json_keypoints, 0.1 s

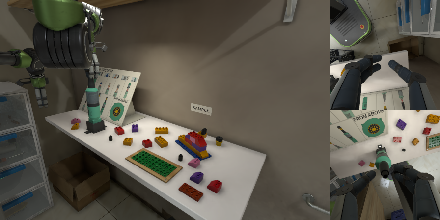R 408 -23 269, -5 -6 -100, -53 -85 8, 41, tips 0 -29 146, 12 29 146, -12 29 147. L 399 276 102, 0 0 -100, 63 77 0, 15, tips 0 17 146, 12 -16 147, -12 -16 147. Base. Camera -256 -548 380, 91 24 -32, 27 -96 3
{"right": {"points": [414.4, -15.7, 388.6, 423.9, 2.4, 266.5, 391.8, -49.0, 271.6], "thumb": [0.0, -29.4, 145.6], "index": [11.5, 28.6, 146.2], "middle": [-11.5, 28.5, 146.6]}, "left": {"points": [399.2, 276.2, 221.8, 410.3, 289.6, 101.8, 387.8, 262.2, 101.9], "thumb": [0.0, 16.7, 145.8], "index": [11.5, -15.6, 146.6], "middle": [-11.5, -16.0, 146.5]}, "base": [0.0, 0.0, 0.000]}

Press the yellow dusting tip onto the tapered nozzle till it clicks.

{"right": {"points": [418.8, -50.7, 404.8, 432.8, -34.2, 282.8, 397.1, -83.9, 287.5], "thumb": [0.0, -29.3, 145.5], "index": [11.5, 29.1, 146.1], "middle": [-11.5, 29.1, 146.5]}, "left": {"points": [399.4, 276.3, 221.6, 410.6, 289.9, 101.6, 387.9, 262.3, 101.6], "thumb": [0.0, 17.2, 145.9], "index": [11.5, -15.5, 146.7], "middle": [-11.5, -16.6, 146.6]}}
